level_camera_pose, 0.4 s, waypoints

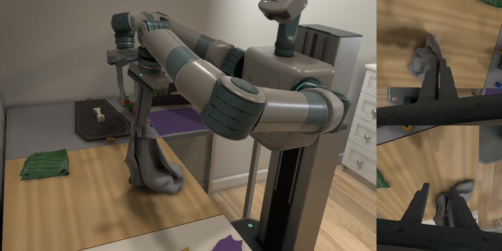R -185 449 1196, 13 91 -39, 99 -13 3, 40. L -113 427 944, -15 98 15, -64 -21 74, 4. Base. Camera 1423, 2 42 91, 100 -6 0
R454612549513591461599487503040 L472607486485598515436479574004 B500500500

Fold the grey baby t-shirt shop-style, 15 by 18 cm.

R455617547511596473598485488040 L455622479488599512439483577000
